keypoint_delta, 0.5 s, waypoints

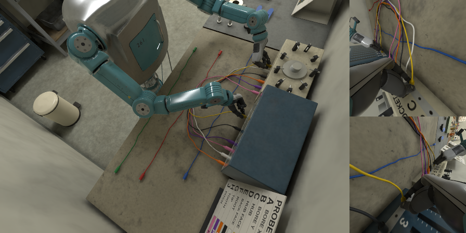R 208 769 311, 48 68 -56, 53 28 80, 1, tips 15 36 124, 17 57 126, 6 45 63. L 366 769 571, 71 67 -21, 52 -28 81, 0, tips 15 -36 124, 16 -58 126, 6 -45 63. Base. Camera 821, -12 92 38, 99 13 0

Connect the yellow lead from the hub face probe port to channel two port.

R491496469530515549526502543t503531486i505469484m500500500 L522498523471510451475498457t504469485i506533483m500500500 B500500500
